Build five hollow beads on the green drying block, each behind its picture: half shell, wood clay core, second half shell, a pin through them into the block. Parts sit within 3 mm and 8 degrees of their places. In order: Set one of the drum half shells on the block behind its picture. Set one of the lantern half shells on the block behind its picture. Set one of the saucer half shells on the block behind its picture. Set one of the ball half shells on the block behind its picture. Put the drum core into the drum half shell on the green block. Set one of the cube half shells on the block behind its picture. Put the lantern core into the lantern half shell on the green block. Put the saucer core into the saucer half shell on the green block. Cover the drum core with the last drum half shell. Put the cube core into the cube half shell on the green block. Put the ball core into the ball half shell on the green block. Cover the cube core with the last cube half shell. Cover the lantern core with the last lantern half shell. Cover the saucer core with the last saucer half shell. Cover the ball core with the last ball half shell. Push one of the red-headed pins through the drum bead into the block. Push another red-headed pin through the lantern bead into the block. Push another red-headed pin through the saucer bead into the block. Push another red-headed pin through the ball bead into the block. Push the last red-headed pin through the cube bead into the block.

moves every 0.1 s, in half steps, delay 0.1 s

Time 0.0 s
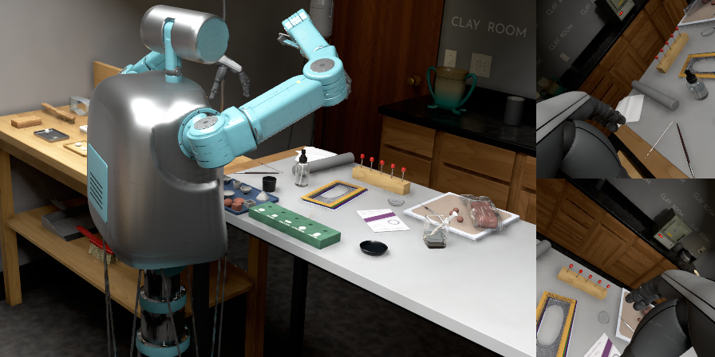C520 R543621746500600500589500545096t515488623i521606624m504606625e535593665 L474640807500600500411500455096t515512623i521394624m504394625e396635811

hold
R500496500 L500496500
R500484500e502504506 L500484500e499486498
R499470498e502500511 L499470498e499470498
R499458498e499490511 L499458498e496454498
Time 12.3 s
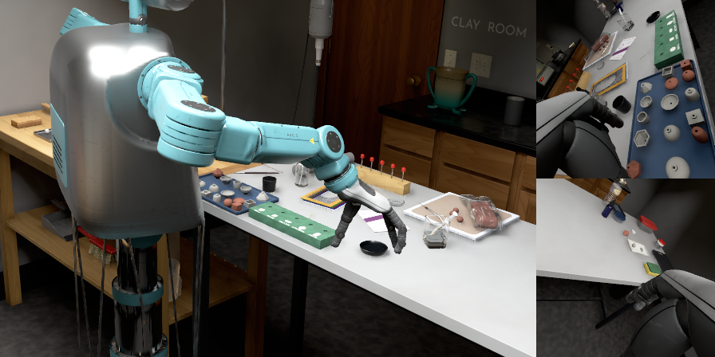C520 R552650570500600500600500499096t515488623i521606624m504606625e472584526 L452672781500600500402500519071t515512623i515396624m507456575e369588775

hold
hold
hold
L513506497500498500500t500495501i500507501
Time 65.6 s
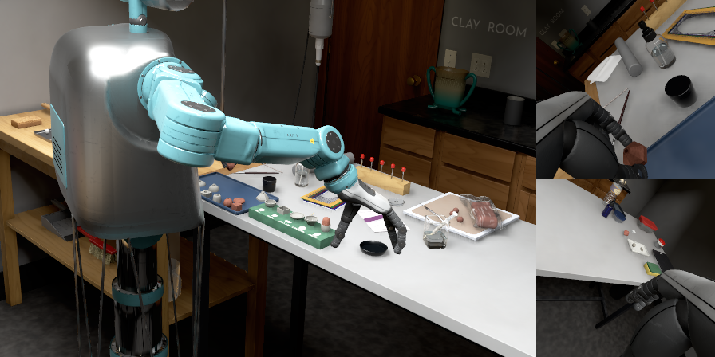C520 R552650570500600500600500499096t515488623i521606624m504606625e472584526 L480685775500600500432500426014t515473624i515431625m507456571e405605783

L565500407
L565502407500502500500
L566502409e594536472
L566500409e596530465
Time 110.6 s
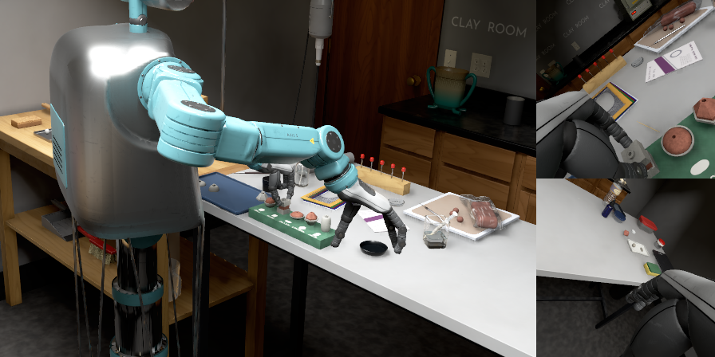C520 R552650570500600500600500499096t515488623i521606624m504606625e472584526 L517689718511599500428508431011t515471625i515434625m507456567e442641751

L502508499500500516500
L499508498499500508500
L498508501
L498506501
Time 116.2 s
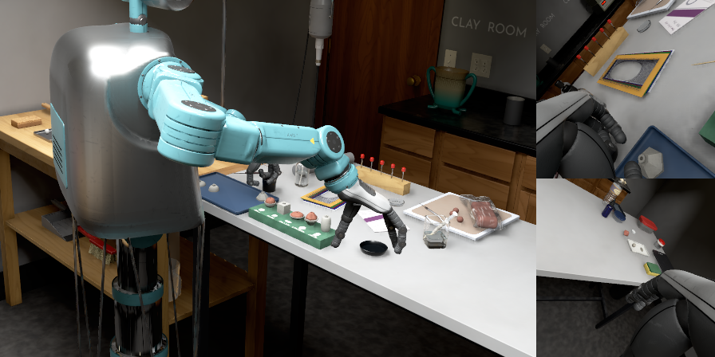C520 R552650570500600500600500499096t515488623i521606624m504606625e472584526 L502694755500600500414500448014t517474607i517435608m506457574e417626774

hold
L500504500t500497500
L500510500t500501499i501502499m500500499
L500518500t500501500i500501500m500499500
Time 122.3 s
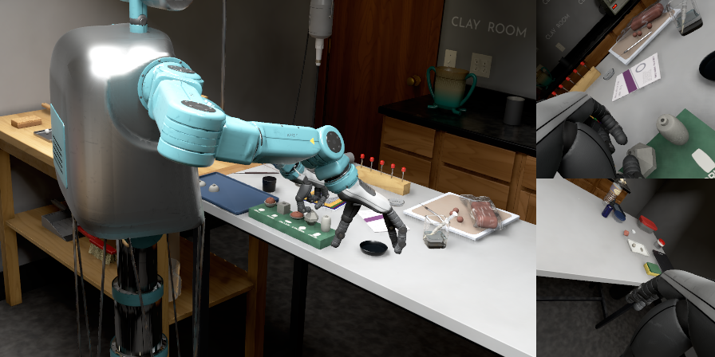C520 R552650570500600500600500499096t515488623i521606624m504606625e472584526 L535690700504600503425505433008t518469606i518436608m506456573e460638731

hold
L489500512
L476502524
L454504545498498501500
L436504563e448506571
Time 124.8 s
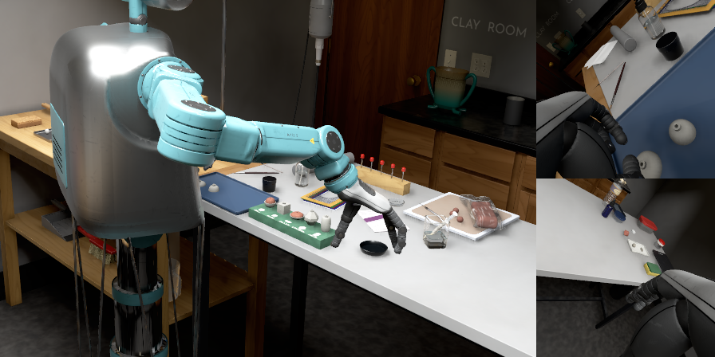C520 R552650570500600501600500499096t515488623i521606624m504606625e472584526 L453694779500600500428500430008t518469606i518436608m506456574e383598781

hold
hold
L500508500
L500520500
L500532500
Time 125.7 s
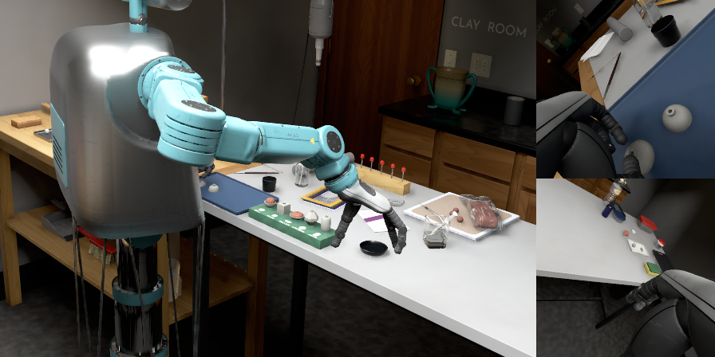C520 R552650570500600500600500499096t515488623i521606624m504606625e472584526 L453702779500600500428500430008t518469606i518436608m506456574e385604780

hold
hold
Lt499498500i500503500
Lt500495500i501505500
Li501505500
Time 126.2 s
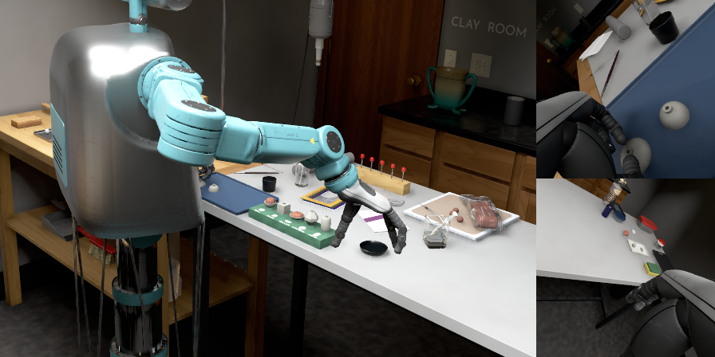C520 R552650570500600500600500499096t515488623i521606624m504606625e472584526 L453703779500600500428500430007t518469606i518437608m506456574e385604780

Lt500497500i500505500
Li500505500
Lt500499500i501505500
Lt500498500i501506499
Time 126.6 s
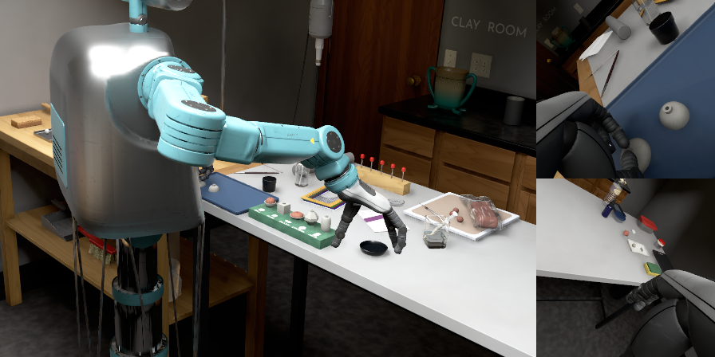C520 R552650570500600500600500499096t515488623i521606624m504606625e472584526 L453703779500600500428500430000t518465606i518443608m506456574e385604780

Lt500502500i500501499
Lt500500499i500501499m500500498
Lm500500497
L500500500t500498499i500502499m500500497
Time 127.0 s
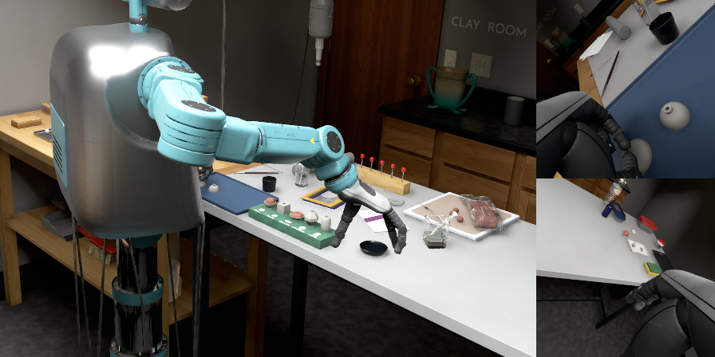C520 R552650570500600500600500499096t515488623i521606624m504606625e472584526 L453703779500600500428500430000t518465606i519446608m506456573e385604780

L500496500m500500497
L500488500
L500472500
L503454497m500500499
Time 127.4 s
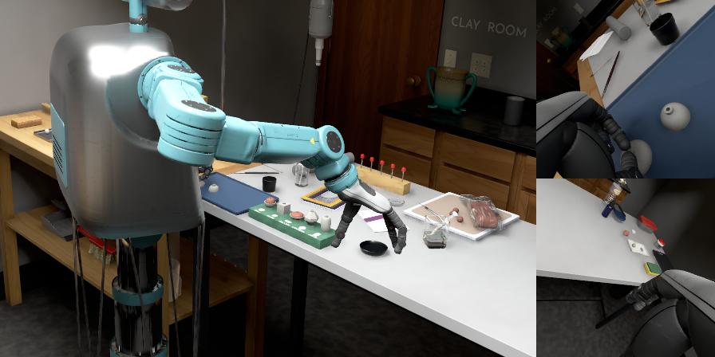C520 R552650570500600500600500499096t515488623i521606624m504606625e472584526 L453701779500600500428500430000t517465606i519446608m507456570e385602780

L518436482
L538430465
L560450443
L575478428
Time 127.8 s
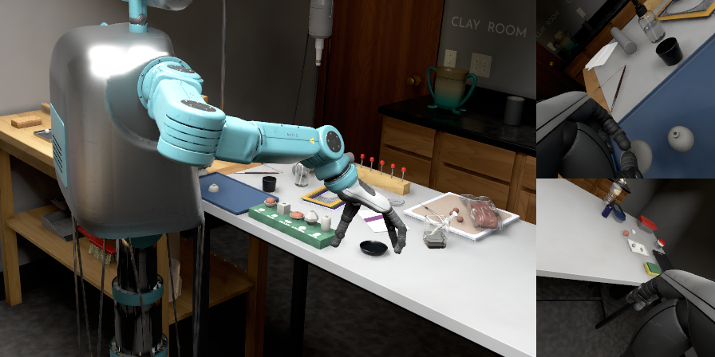C520 R552650570500600500600500499096t515488623i521606624m504606625e472584526 L458688774500600500429500430000t517465606i519446608m507456569e386601781

L581494420e570578498
L584498420
L584500420
L581502420
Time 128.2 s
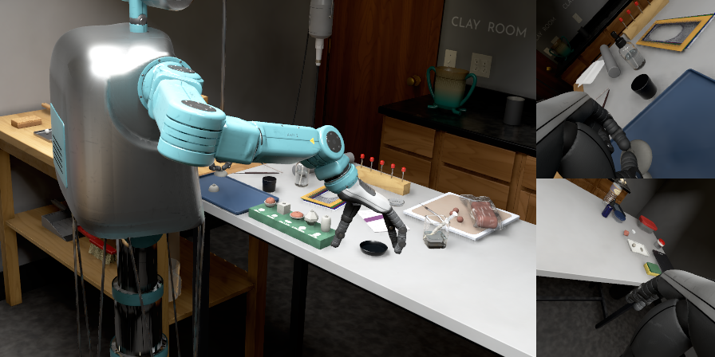C520 R552650570500600500600500499096t515488623i521606624m504606625e472584526 L475687758500600500428500430000t517465606i519446608m507456569e402618779

L581500420
L583500421e597558459
L583500421e599548452
L583500421e596542446
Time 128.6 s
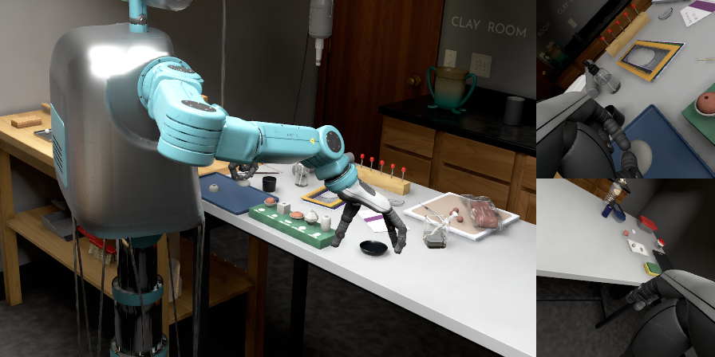C520 R552650570500600500600500499096t515488623i521606624m504606625e472584526 L493687741500600500428500430000t517465606i519446608m507456569e422631770

L581500420e593536439
L581500420499500498500e590528433
L583500418e586520428
L581502422e581512425
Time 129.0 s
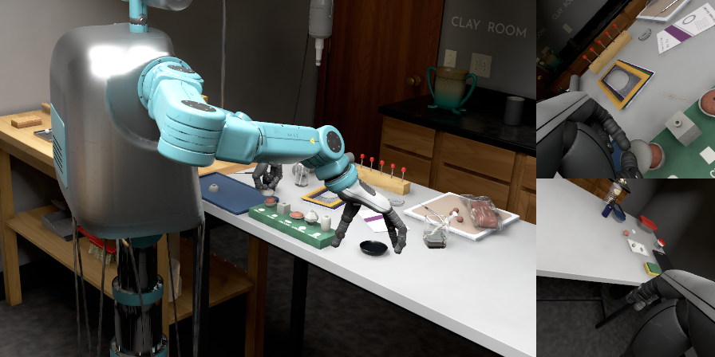C520 R552650570500600500600500499096t515488623i521606624m504606625e472584526 L510687724500600500428500430000t517465606i519446608m507456569e441637756

L573506429e571508429
L560512441e556504436
L540520460
L520522480
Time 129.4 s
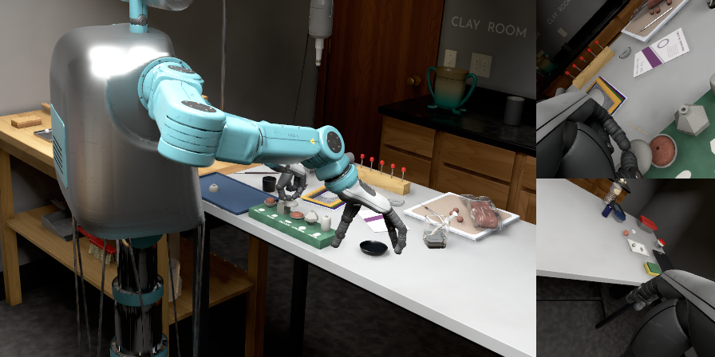C520 R552650570500600500600500499096t515488623i521606624m504606625e472584526 L524689711500600500428500430000t517465606i519446608m507456569e453638743

L505516493
hold
hold
hold
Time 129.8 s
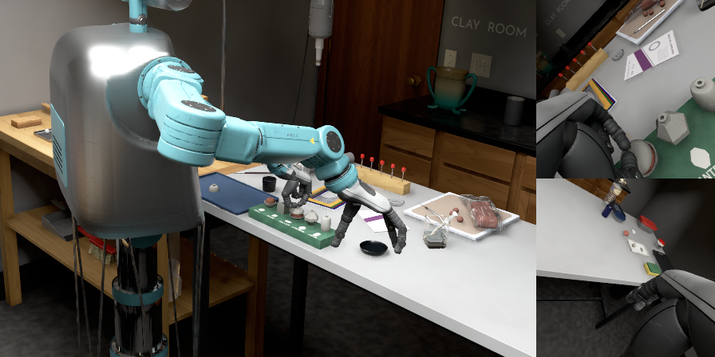C520 R552650570500600500600500499096t515488623i521606624m504606625e472584526 L526691709500600500428500430000t517465606i519446608m507456569e453639742

L503502503494500500500
L504504505489500499500
L503510503
L500514500
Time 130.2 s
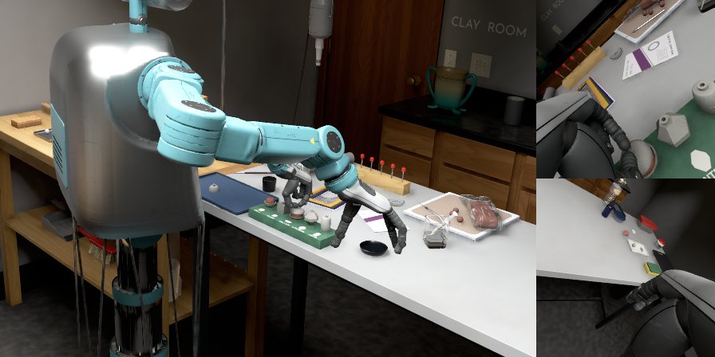C520 R552650570500600500600500499096t515488623i521606624m504606625e472584526 L526692709501600495428497430000t517465606i519446608m507456569e452639743

L500514500
L502510499
L500506500t500499500i500501500
Lt500501500i500499500
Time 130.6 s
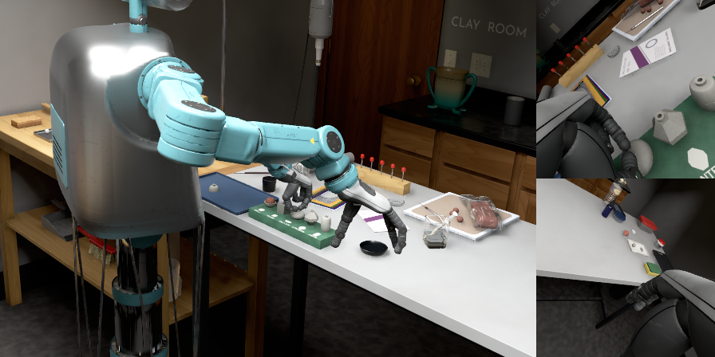C520 R552650570500600500600500499096t515488623i521606624m504606625e472584526 L526694709501600495428497430000t517465606i519446608m507456569e452640742

Lt500502500i500498500
Lt500503500i500497500
Lt500504500i499493500m500500501
Lt500504500i499492500m500500502
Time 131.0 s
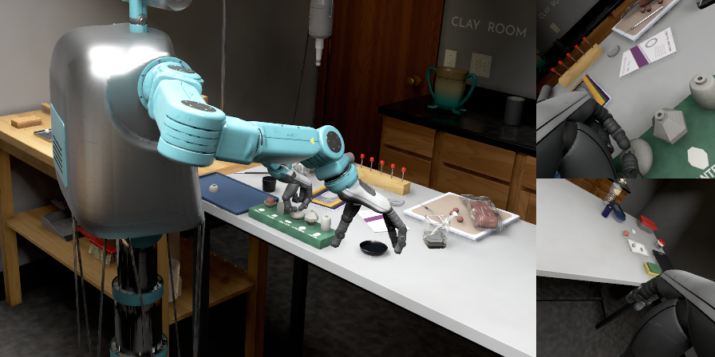C520 R552650570500600500600500499096t515488623i521606624m504606625e472584526 L526695709501600495428497430004t517468606i519442608m507456570e452640742

Lt500502500
Lm500500502
Lm500500503
hold
hold
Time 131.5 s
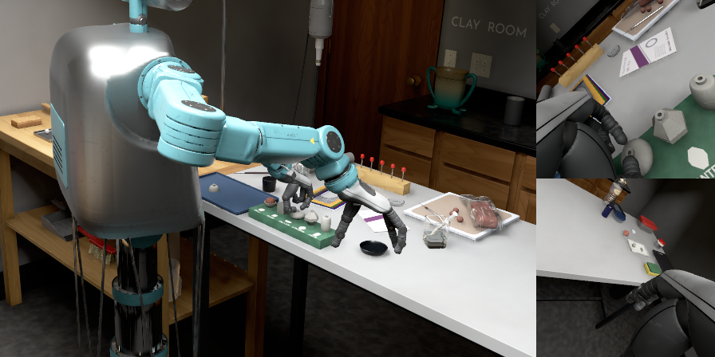C520 R552650570500600500600500499096t515488623i521606624m504606625e472584526 L526694709501600495428497430009t517470606i518436608m507456573e452640742

L494490505
L485478516
L462476538
L440482559503500500500
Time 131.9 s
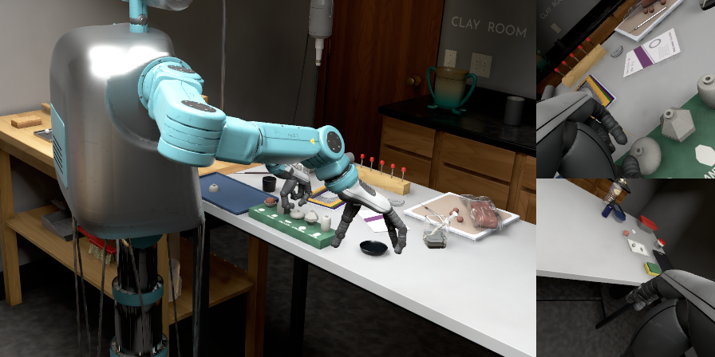C520 R552650570500600501600500499096t515488623i521606624m504606625e472584526 L522691713501600495428497430009t517470606i518436608m507456574e449639747

L426490574e432488574
L420494579e423480577
L417498582501500502500e415476573
L417500582e410472567
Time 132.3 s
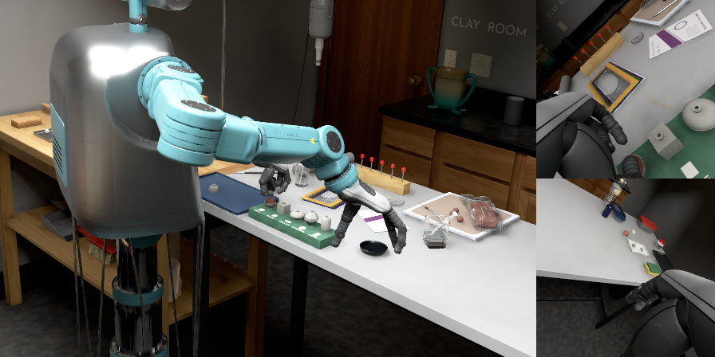C520 R552650570500600501600500499096t515488623i521606624m504606625e472584526 L506689729501600496428498430009t517470606i518436608m507456574e433636762

L416500580501500502500e407464561
L416500580503500500500e408456555
L417500582
L417502582501500502500
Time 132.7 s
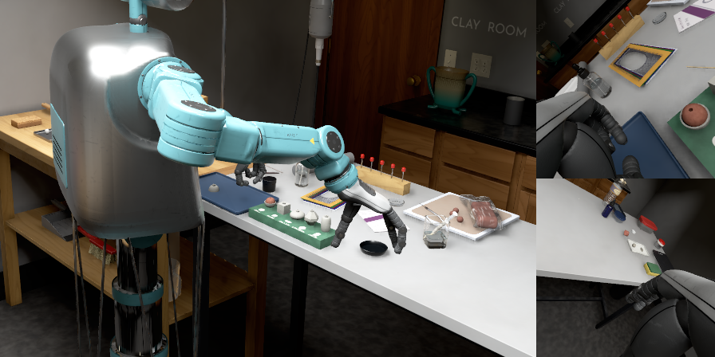C520 R552650570500600501600500499096t515488623i521606624m504606625e472584526 L489690746501600498428499430009t517470606i518436608m507456574e413627774

L417502582501500502500
L419504580
L425508572503500500500
L437514562
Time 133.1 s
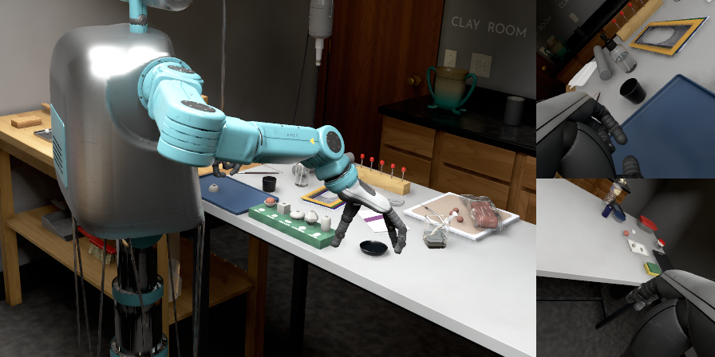C520 R552650570500600501600500499096t515488623i521606624m504606625e472584526 L472690763501600499428500430009t517470606i518436608m507456574e395613780

L457520542501500502500
L476520524
L489514509
hold
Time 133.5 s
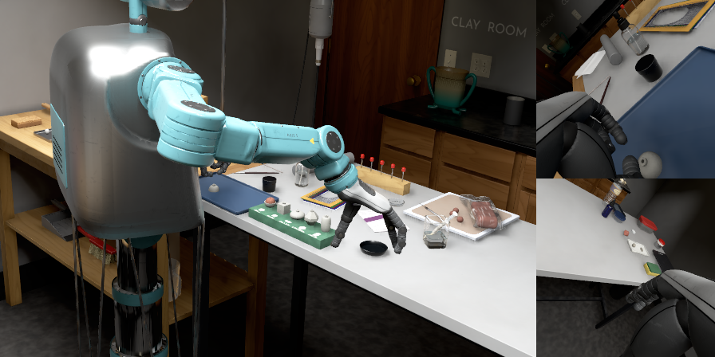C520 R552650570500600500600500499096t515488623i521606624m504606625e472584526 L465694769500600499428499431009t517470606i518436608m507456574e390609780

hold
hold
L501516502
L501530502
L500534500
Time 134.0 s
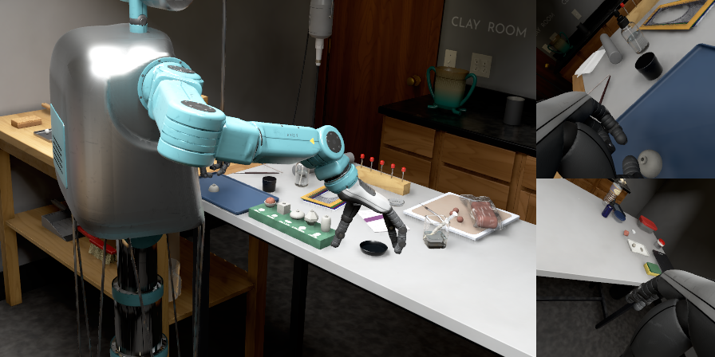C520 R552650570500600500600500499096t515488623i521606624m504606625e472584526 L465696769500600499428499430009t517470606i518436608m507456574e391611780

L500528500
L499518498
hold
hold
